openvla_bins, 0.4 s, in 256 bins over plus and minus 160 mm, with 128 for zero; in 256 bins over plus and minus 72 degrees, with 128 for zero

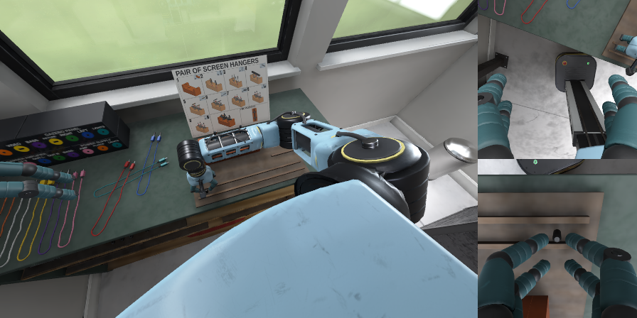R -134 105 632, 0 52 85, -95 26 -15, 18, tips 18 -17 131, 19 17 131, -19 17 131, -19 -17 131. L -343 78 246, 0 52 85, 81 -50 31, 112, tips 19 66 131, 19 -66 131, -19 -66 131, -19 66 131. Base. Head -36 58. Camera 630, 0 -52 -85

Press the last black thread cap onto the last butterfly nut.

128 129 130 128 128 128 41 128 128 128 128 128 128 128 128 128 128 128 128 128 128 128 128 128 128 255 128 128 128 128 128 128 128 128 128 128 128 128 128 128 128 128 128
